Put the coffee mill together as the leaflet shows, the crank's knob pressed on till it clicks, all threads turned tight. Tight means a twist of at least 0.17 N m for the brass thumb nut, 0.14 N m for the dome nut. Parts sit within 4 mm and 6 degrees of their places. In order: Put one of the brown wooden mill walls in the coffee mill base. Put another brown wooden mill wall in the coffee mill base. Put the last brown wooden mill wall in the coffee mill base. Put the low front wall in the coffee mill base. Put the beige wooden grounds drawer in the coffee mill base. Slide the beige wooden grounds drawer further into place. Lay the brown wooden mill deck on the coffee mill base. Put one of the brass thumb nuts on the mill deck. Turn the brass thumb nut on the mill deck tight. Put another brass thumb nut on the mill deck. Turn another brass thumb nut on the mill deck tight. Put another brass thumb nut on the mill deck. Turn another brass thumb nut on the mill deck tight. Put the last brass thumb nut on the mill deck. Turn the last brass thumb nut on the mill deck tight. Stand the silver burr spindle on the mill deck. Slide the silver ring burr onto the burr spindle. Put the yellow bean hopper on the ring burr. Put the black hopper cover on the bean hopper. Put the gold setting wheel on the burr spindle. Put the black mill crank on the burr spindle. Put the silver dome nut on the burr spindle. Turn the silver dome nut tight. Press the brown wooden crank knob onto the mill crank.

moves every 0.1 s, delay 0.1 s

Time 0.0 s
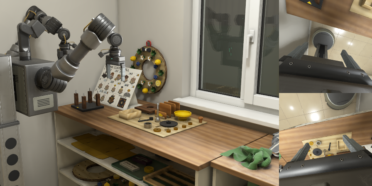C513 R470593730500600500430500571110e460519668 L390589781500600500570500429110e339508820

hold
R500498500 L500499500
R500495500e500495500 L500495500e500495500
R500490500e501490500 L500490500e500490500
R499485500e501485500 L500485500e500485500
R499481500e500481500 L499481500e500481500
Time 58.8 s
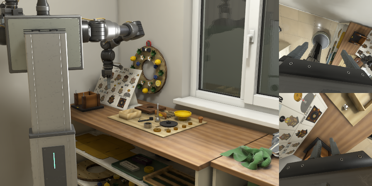C513 R456628828500600501505501400028e501531800 L320529770500600500571500570110e275454724

R558509464499519500500e548503456
R557509464499518500500e545502453
R557509465500518500500
R557510464500519500500
R558510464500519500500
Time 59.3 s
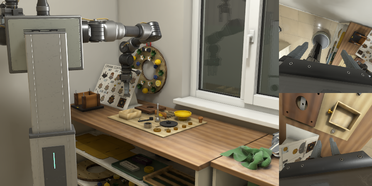C513 R487633810500600500470500404028e525532774 L320529770500600500571500570110e275454724

R557511466500518500500
R557512465500518500500
R556513466500518500500
R554515467500518500500
R548516470500516500500
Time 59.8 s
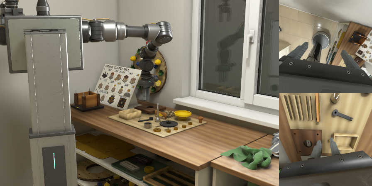C513 R517640793500600500440500420028e536531750 L320529770500600500571500571110e275454724

R542516474500513500500
R532514481500510499500
R523512486500508499500
R514510491500505500500
R507507496500502500500
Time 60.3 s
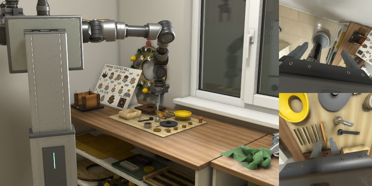C513 R534647783500600500427500432028e538530744 L320529770500600500571500570110e275454724

hold
R500501500
hold
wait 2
R500505500
R500511500
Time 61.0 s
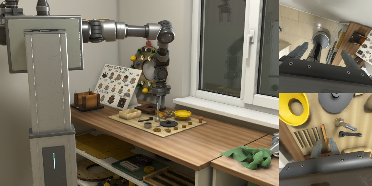C513 R534649783500600500427500432028e537530745 L320529770500600500571500570110e275454724

R500518501500501500500
R500523501
R500519500
R500512500
hold
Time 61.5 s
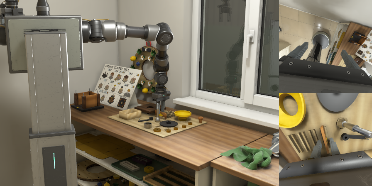C513 R534658783500600500426500432028e535534753 L320529771500600500571500570110e275454724

hold
hold
R499500500500500500472
hold
R500500500
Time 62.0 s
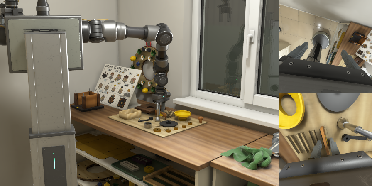C513 R534659783500600500426500432021e535534754 L320529770500600500571500570110e275454724

hold
hold
hold
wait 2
R500496500
R500491500
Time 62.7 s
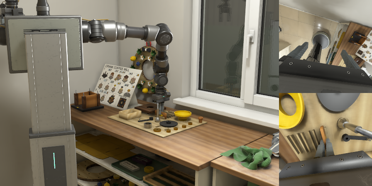C513 R534658783500600500426500432007e535533753 L320529770500600500571500570110e275454724

R500481499e505490486
R498472500e507487480
R493467503e506487479
R486466507
R476469513
